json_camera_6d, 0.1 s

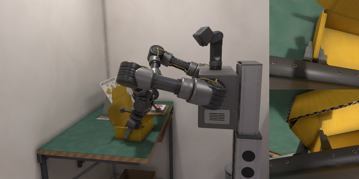R 35 202 1603, -35 88 33, -36 20 -91, 29. L -45 259 1405, -41 85 33, 34 -20 92, 9. Base. Camera 553, -4 -98 -20
{"right": {"position": [0.035, 0.202, 1.603], "rotation": [0.862, 0.441, -0.249, -0.364, 0.198, -0.910], "gripper": 0.029}, "left": {"position": [-0.045, 0.259, 1.405], "rotation": [-0.848, -0.487, 0.210, 0.340, -0.196, 0.920], "gripper": 0.009}, "base": [0.000, 0.000, 0.000]}

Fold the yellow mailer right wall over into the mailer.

{"right": {"position": [0.026, 0.205, 1.613], "rotation": [0.829, 0.515, -0.219, -0.364, 0.198, -0.910], "gripper": 0.017}, "left": {"position": [-0.048, 0.268, 1.408], "rotation": [-0.836, -0.513, 0.195, 0.336, -0.197, 0.921], "gripper": 0.005}, "base": [0.000, 0.000, 0.000]}
